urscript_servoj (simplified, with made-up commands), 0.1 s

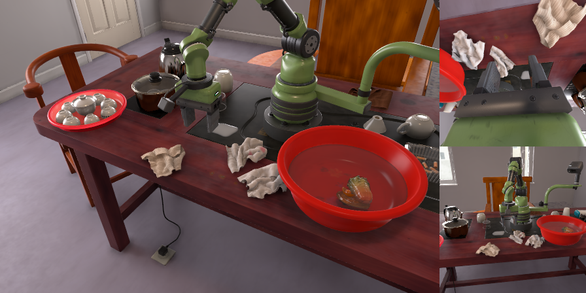R joints 9 38 98 -13 52 -39, 331 -53 156, 0 1 -100, 28 -96 -1, 55. Camera 784 471 593, -56 -57 -60, -69 72 -4
servoj([0.1616, 0.6574, 1.7111, -0.2297, 0.9040, -0.6868])
rq_move(106)

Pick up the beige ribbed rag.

servoj([0.3100, 0.7876, 1.4864, -0.2724, 1.0123, -0.8469])
